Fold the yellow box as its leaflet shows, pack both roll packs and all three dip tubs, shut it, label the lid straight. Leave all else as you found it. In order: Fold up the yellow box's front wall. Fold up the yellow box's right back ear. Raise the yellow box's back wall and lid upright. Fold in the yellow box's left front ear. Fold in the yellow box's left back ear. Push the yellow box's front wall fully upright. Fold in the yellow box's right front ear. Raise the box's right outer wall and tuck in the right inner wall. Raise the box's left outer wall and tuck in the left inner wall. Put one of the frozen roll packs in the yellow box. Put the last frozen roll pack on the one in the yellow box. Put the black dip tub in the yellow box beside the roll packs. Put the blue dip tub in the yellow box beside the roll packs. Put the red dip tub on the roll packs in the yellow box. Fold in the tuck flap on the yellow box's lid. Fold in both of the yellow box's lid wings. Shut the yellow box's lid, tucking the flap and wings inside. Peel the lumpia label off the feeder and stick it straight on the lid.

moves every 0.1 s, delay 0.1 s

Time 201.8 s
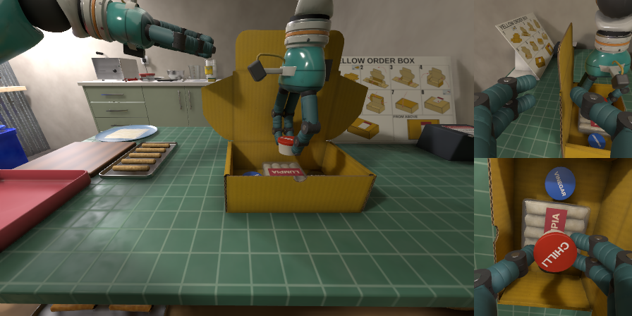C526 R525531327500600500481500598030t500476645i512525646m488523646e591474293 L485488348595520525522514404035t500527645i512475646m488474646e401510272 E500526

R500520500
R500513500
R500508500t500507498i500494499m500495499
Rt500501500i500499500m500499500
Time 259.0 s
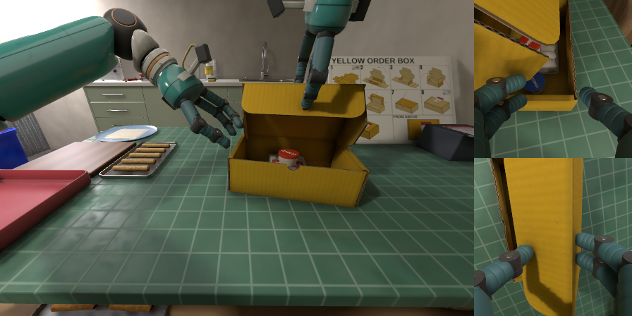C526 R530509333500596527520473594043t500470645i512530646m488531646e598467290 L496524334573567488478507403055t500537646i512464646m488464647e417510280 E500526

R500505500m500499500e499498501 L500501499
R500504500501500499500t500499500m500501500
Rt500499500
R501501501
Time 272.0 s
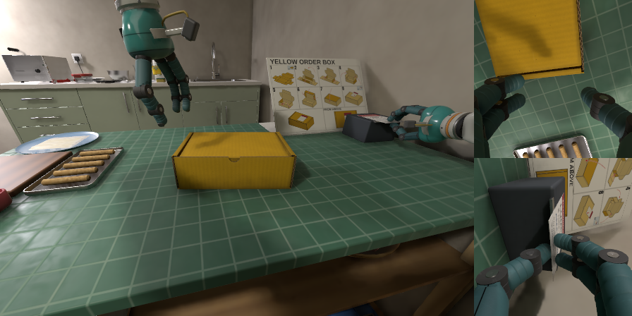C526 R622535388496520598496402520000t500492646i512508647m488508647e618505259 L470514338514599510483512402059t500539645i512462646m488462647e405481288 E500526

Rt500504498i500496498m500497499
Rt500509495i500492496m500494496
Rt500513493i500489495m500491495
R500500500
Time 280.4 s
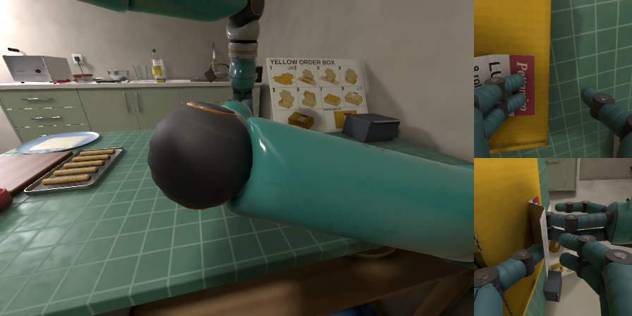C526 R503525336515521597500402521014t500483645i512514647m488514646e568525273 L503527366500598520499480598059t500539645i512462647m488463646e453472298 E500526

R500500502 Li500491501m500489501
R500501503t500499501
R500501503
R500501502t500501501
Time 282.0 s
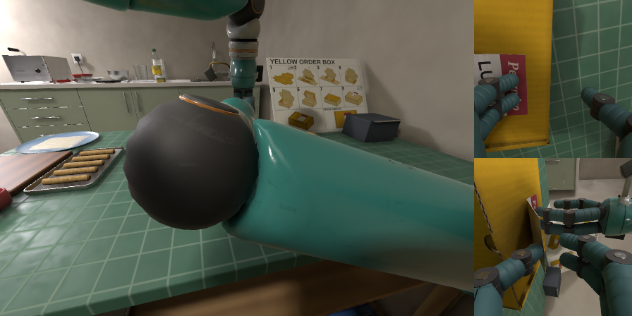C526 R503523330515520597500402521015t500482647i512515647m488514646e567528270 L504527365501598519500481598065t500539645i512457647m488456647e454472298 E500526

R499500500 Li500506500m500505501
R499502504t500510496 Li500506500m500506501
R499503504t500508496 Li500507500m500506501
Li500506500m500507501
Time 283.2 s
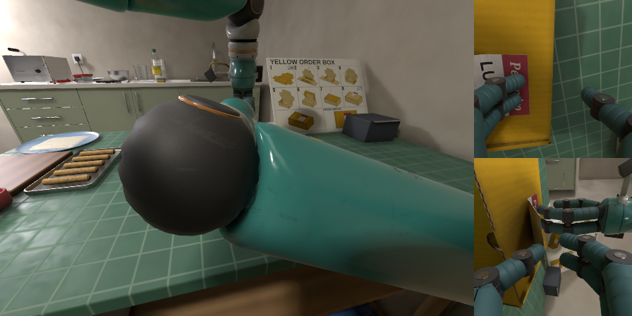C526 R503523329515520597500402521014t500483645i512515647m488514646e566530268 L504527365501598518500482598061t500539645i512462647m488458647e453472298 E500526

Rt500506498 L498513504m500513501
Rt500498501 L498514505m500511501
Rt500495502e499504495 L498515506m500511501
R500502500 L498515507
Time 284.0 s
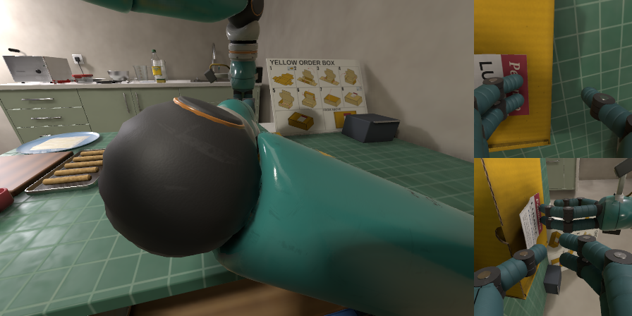C526 R503523325515520597500402521012t500485645i512515647m488514646e565534263 L504528366501598518500482598061t500539645i512461646m488461646e455472298 E500526

Re499502497
hold
Li500502501
L498515507
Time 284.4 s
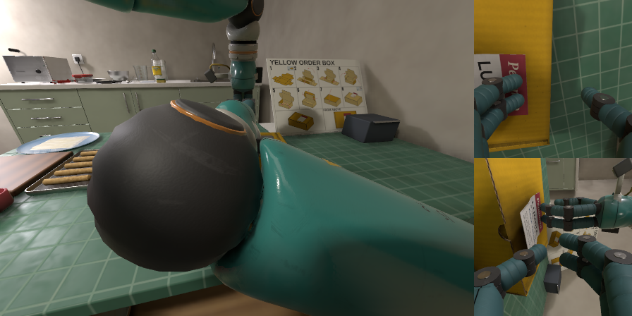C526 R503523325515520597500402520012t500485645i512515647m488514646e565535262 L504528366501598518500482598061t500539645i512460646m488461646e456472298 E500526

Lm500512501
R500502503 Li500503501
R500503504
Li500505501
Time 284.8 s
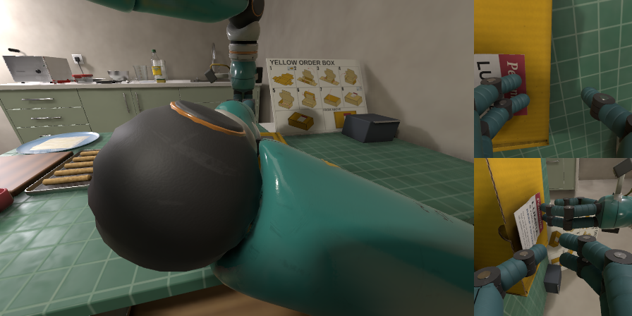C526 R503523325515520597500402520012t500485645i512515647m488514646e565535262 L504528366501598518500482598057t500539645i512459646m488469647e456472298 E500526

Li500505502m500502500
Li500506503m500497500
Li500507503m500495500
R501501503 Lm500494500
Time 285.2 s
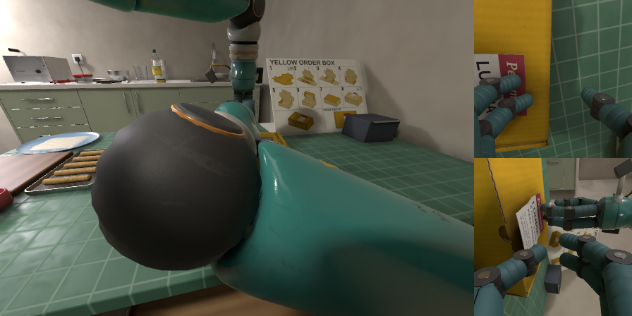C526 R503523325515520597500402520012t500485645i512515647m488514646e565535262 L504528366500598518500482598057t500539645i512459645m488470647e456472298 E500526

R509498502 L498514505i500508503m500493500
R520495502 L498513505i500509503m500492500
R531492503 L498512504m500491500
R538490504e535495498 L498511503i500509503m500492500
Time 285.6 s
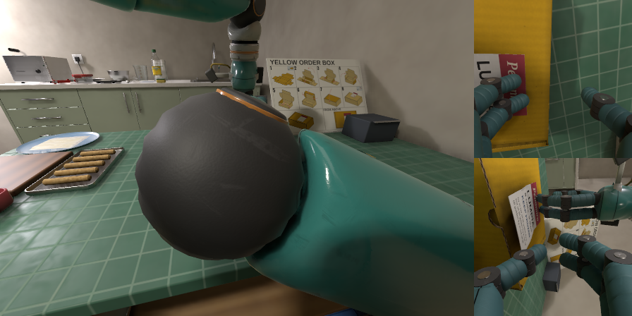C526 R511521325515521597500402521012t500485645i512515647m488514646e572535261 L504528366500598518499482598059t500539645i512460646m488464647e456472298 E500526

R543489508e541491498 L498510503i500509502m500494500
R546490512e543489495 L498509503i500509502
R547491514e544487493 L498508502m500499500
R547492515e544484491 L498507501m500502500
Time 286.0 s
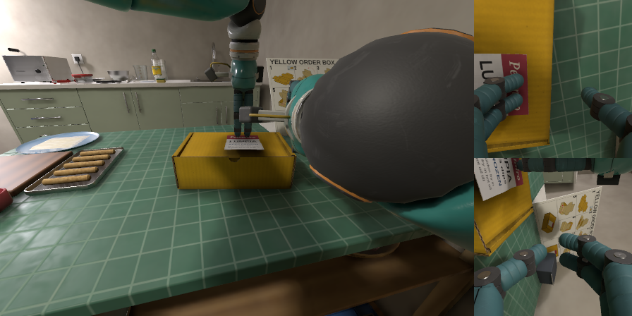C526 R531516329515521597500402521012t500485645i512515647m488514646e591530259 L504527365500598519499481598061t500539645i512462648m488459647e454472298 E500526

R547492516e544481489 L498507496
R545492515e541479488 L497507489i500506500e480503502
R531494510 L497507484
R514498505 L498506481i500497500
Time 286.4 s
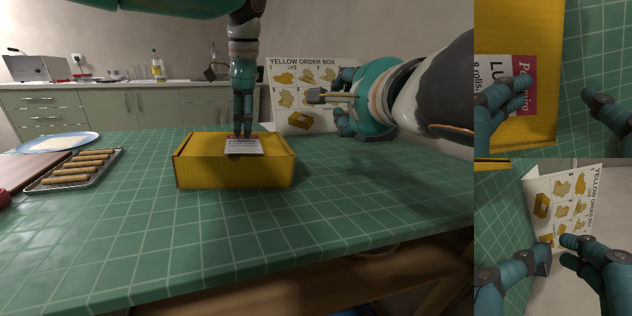C526 R549512335515521597500402521012t500485645i512515647m488514646e607521254 L503528360500598521499479598053t500539645i512472647m488465646e447473298 E500526

R504500502 L499505480i500494500
L499505480i500491500
L499505479i500490500m500495501
L499505478i500489500m500493502
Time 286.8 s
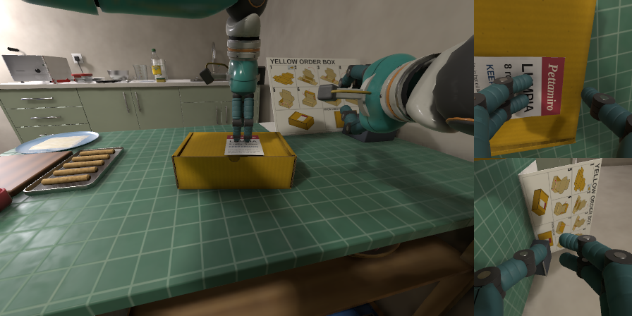C526 R550512335515520597500402521012t500485645i512515647m488514646e608521254 L503528352500598521499479598053t500539645i512469646m488467646e440474298 E500526

L499506478i500489500m500492502
L500504480i500490500m500492501
L500496482i500491500m500491501
L498486485500499501500m500491501
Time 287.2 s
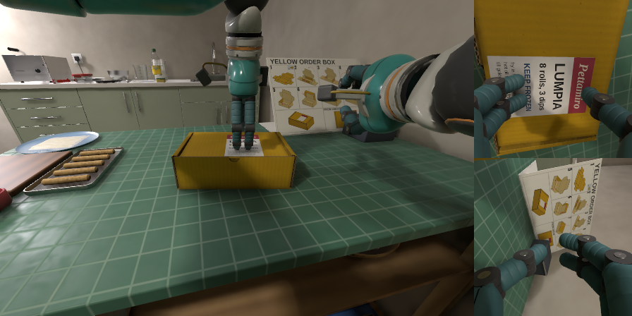C526 R550512335515521597500402521012t500485645i512515647m488514646e608521254 L503528343500598521499479598062t500539645i512459646m488461647e436475298 E500526

L492474490500493499500i500500501m500498500
L483469494498484497500i500504500m500503499
R500501500 L470479496497471495500m500504499
L459492496496460493500m500504500
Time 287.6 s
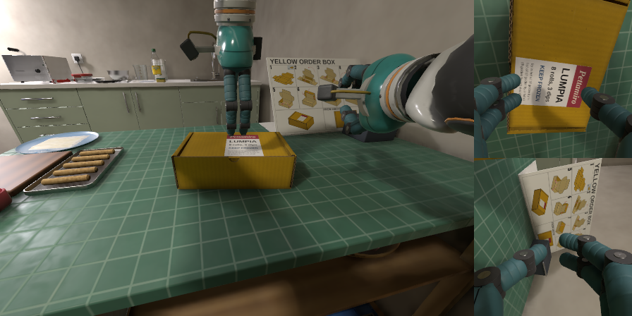C526 R550512335515520597500402521012t500485645i512515647m488514646e608521254 L496516340500598519474482595061t500539645i512460646m488460646e428471298 E500526

L453498496495455491500i500502500m500502500e459505490
L453499496495455491500
L454499495496455492500
L454500495495455492500
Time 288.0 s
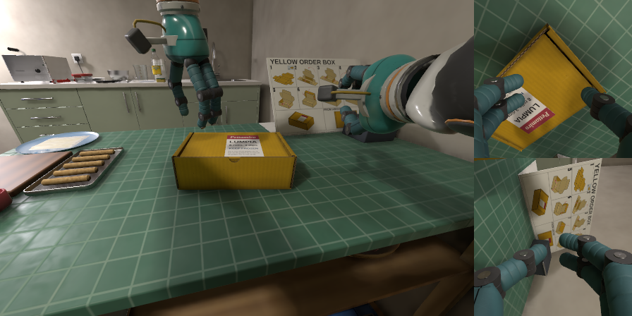C526 R550512335515521597500402521012t500485645i512515647m488514646e609521253 L475516337503599513418495557060t500539645i512462646m488462647e410474292 E500526

L454499495495455492500
L454499495495455492500
L455499495496455492500
L457499496496457492500e466498476
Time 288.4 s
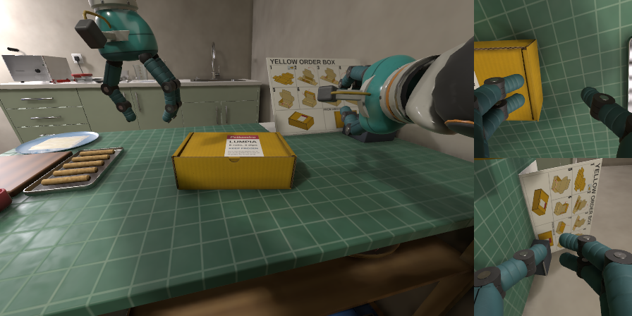C526 R550512335515521597500402521012t500485645i512515647m488514646e609521253 L455515335510599510401510491060t500539645i512462646m488462647e394476282 E500526

L464499496496465493500
L472499497497473495500
L485499499498484498500
hold
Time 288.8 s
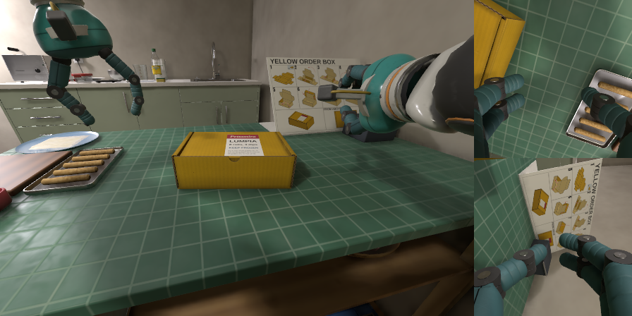C526 R550512335515520597500402521012t500485645i512515647m488514646e609521254 L443514334514599510414517451060t500539645i512462646m488462647e385475275 E500526

L500501500500499500500
hold
hold
hold
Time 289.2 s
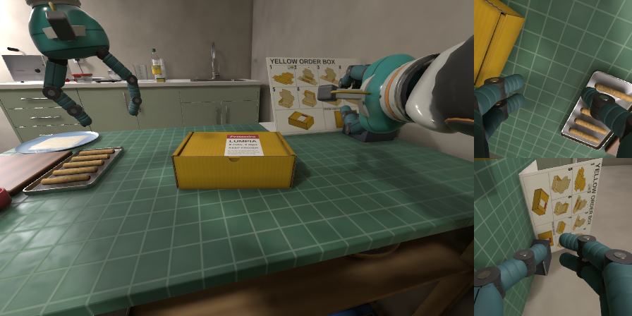C526 R550512335515521597500402521012t500485645i512515647m488514646e609521254 L442514334514599510415517450060t500539645i512462646m488462647e384475275 E500526

R500500499 L500500500
R500500498
R500500498
hold
hold
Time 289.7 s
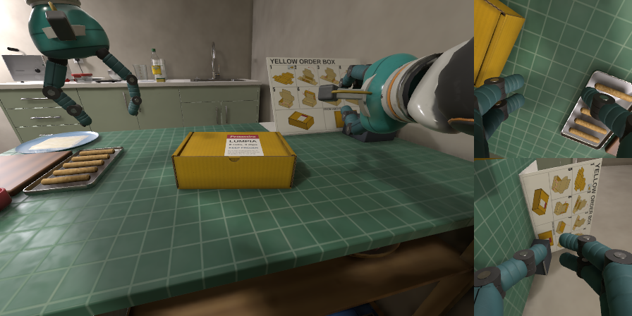C526 R550512335515521597500402521012t500485645i512515647m488514646e609521253 L442514334514599510415517450060t500539645i512462646m488462647e384475275 E500526

R500499500t500495501i500504500m500505501
R500498500t500487501i500513500m500513501
R500497500t500483500i500517500m500517500
R500497500
R500497500
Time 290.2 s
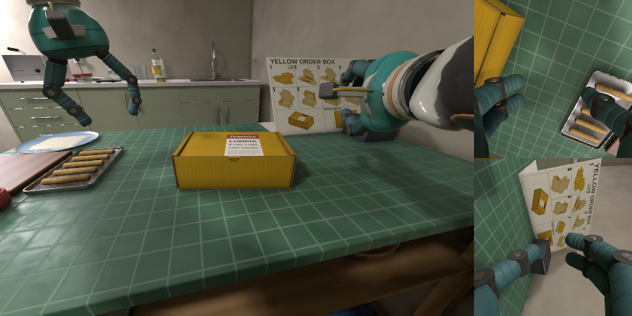C526 R550511335515521597500402521038t500472646i512527647m488526647e608521254 L442514334514599510415517450060t500539645i512462646m488462647e384475275 E500526

R500496500
R500496500
R500497500
R500497500
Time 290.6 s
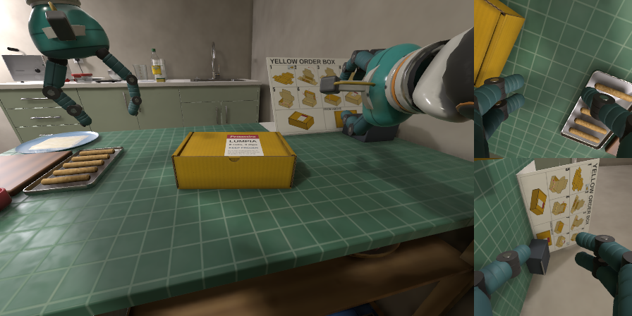C526 R550509335515521597500402521047t500467645i512532647m488532646e608521254 L442514334514599510415517450060t500539645i512462646m488462647e384475275 E500526

R500496500
R500496500
R500497500
R500497500
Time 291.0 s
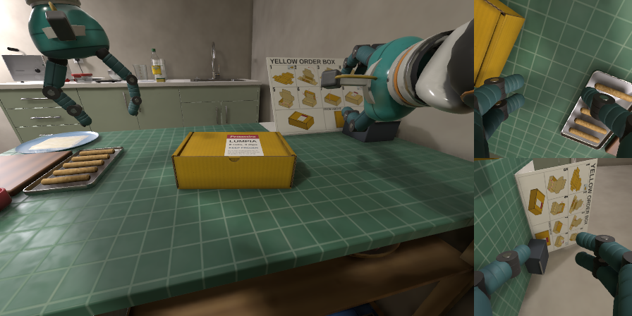C526 R550507335515521597500402521047t500467645i512532647m488532646e608520255 L442514334514599510415517450060t500539645i512462646m488462647e384475275 E500526

hold
R500499500
hold
hold
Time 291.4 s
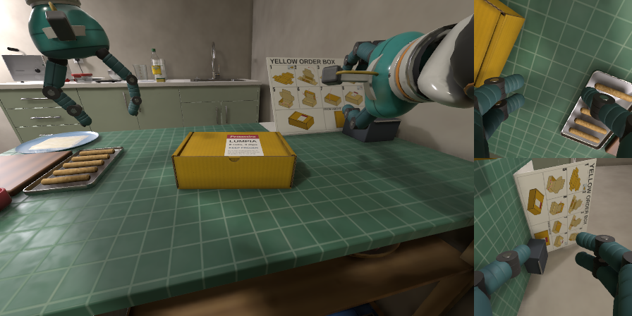C526 R550507335515521597500402521047t500467645i512532647m488532646e608520256 L442514334514599510415517450060t500539645i512462646m488462647e384475275 E500526

hold
hold
hold
hold
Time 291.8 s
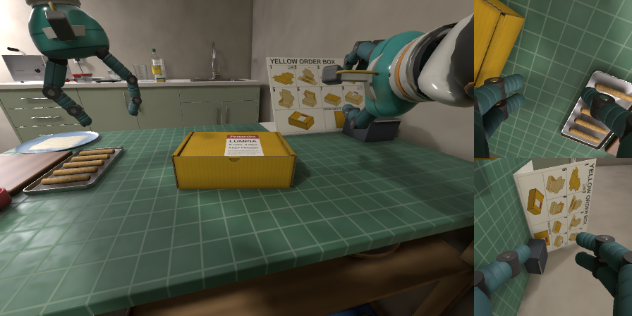C526 R550507335515521597500402521047t500467645i512532647m488532646e608520256 L442514334514599510415517450060t500539645i512462646m488462647e384475275 E500526

hold
hold
hold
hold
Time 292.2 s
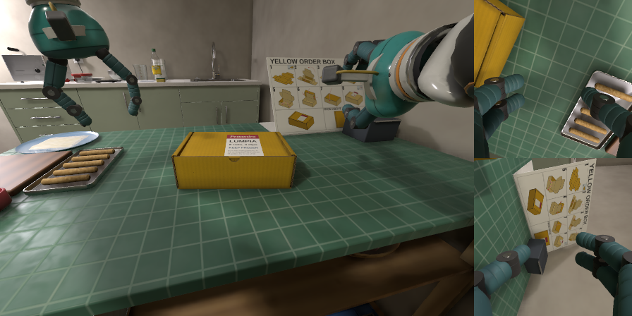C526 R550507335515521597500402521047t500467645i512532647m488532646e608520256 L442514334514599510415517450060t500539645i512462646m488462647e384475275 E500526

done
